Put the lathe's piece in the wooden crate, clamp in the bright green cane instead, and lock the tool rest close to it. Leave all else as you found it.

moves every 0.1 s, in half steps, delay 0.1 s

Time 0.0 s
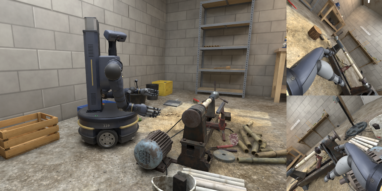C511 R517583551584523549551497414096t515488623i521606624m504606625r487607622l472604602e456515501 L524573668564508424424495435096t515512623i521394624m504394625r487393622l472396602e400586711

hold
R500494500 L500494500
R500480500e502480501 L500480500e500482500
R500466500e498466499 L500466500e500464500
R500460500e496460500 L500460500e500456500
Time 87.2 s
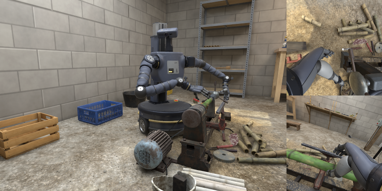C511 R614569587551585515576464447068t515505624i521588626m504588625r488589622l473596606e493557577 L709590703424551459438424520096t515511623i521395625m504395625r487394622l472398603e664508750

R460446440497514505500l500497501 L538486414513528502500
R463450444498514504500l500497501 L519500400516528504500
R471462454498510504500 L507508392519526503500
R481474471498508504500 L503508386519524503500
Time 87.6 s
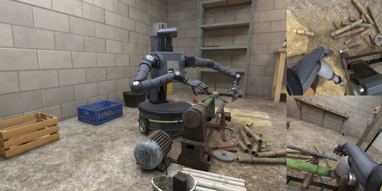C511 R605557574550586508571465439067t515506624i521588626m504588625r488589622l473592608e487547572 L718587686417553481444421527096t515511623i521395625m504395625r487394622l472398603e680507733

R490486484 L501510385517526502500
R496496494 L501512385517526502500
L501512391519524503500e529514378
L501510395517522502500e524522376
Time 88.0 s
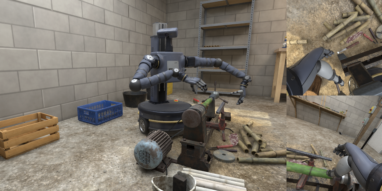C511 R602554569549587506570466437067t515506624i521588626m505588625r488589622l473591608e485544571 L719589663415552505451417526096t515511623i521395625m504395625r487394622l472398603e691506709

L499510417513518502500
L501504440509514500500
L500502469
L500502487502502501500
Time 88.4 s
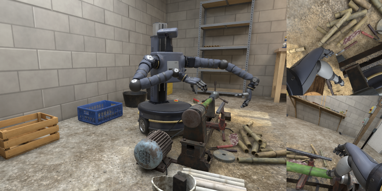C511 R602554569549587506570466437067t515506624i521588626m504588625r488589622l473591608e485544571 L719591645416549522455414524096t515511623i521395625m504395625r487394622l472398603e694510686

hold
hold
hold
hold
hold
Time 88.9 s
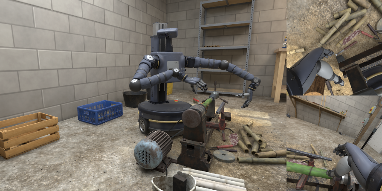C511 R602554569549587506570466437067t515506624i521588626m504588625r488589622l473591608e485544571 L719591643416549523456413523096t515511623i521395625m504395625r487394622l472398603e694510684

R498502499
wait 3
Lt507496501i500497499m500499500
Lt537474500i502487494m500491499r500496499
Lt557444486i504472484m500478495r499488496l497494496
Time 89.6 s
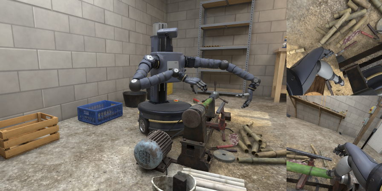C511 R602554569549587506570466437067t515506624i521588626m504588625r488589622l473591608e485544571 L719591643416549523456413523096t517510624i521394624m504395625r487394622l472398603e694510684

Lt548420466i505468476m500466488r497471485l492486490
Lt509415453i504477481m500465480r496469480l491485488
Lt483440464i502489489m501481487l491486486
Lt481473484i501494494m501489489r498491492l495493492
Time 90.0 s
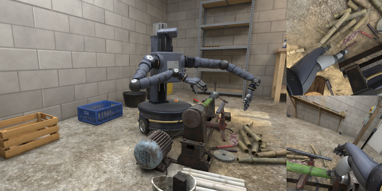C511 R602554569549587506570466437067t515506624i521588626m504588625r488589622l473591608e485544571 L719591643416549523456413523051t580427592i526364605m504358613r485366608l465386596e694510684

Lt490493498i500498497m500496496l497495494
Lt498500501i499516508m500509506r500504504
Lt502502502i497542511m500536516r502524513l501508504
Lt503504502i497551502m500554509r503547512l504527509
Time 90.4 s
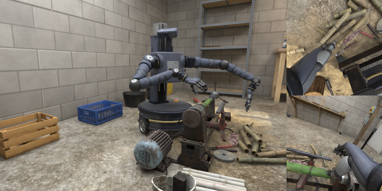C511 R602554569549587506570466437067t515506624i521588626m504588625r488589622l473591608e485544571 L719591643416549523456413523026t560399577i526365605m504351606r483359601l461381590e694510684

Lt504504502i498538493m500550497r503549502l506543503
Lt503503502m500529493r502535494l505535496
Lt502502501i500505497m500512496l503519494
Lm500504498r500507496
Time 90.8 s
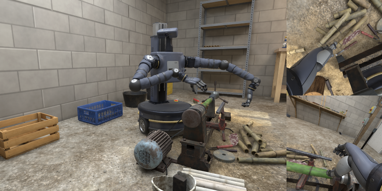C511 R602554569549587506570466437067t515506624i521588626m504588625r488589622l473591608e485544571 L719591643416549523456413523000t564404579i523419606m505412613r487415610l467424596e694510684

Lm500501499l501503497
L496504496498502499500
L487510487495502497500
L474524471490506497500
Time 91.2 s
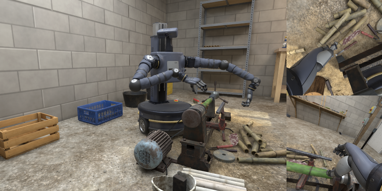C511 R602554569549587506570466437067t515506624i521588626m505588625r488589622l473591608e485544571 L718591643416549523456414524000t565405580i523420605m505416611r487422606l469431591e694510684

L461538456483508498500
L450548444479512498500
L444552437476512495500
L442554433476512495500
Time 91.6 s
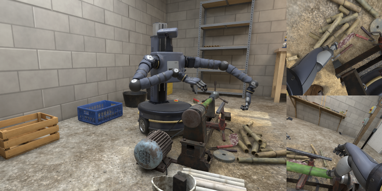C511 R602554569549587506570466437067t515506624i521588626m504588625r488589622l473591608e485544571 L710599634418553523456418536000t565405580i523420605m505416611r487422606l469431591e693513684

L441556435475512496500e495522478
L441556435475514496500e493526474
L441556435473514496500e492530471
L441556435476512495500
